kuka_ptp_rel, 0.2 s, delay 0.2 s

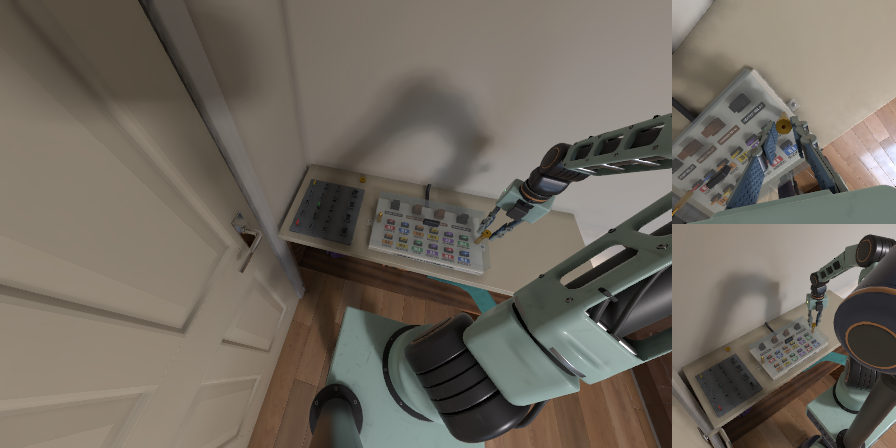R joints 45 38 26 106 -23 42 -162, 466 -203 100, 0 1 -100, -41 -91 -1, 26. Torso joints 440. Base. Camera -13 155 702, 52 15 -84, 28 -96 0

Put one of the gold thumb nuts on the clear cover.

PTP_REL {A1 -0.04, A2 0.06, A3 0.02, A4 -0.01, A5 -0.07, A6 -0.03, A7 0.11}
GRIP(20.9)
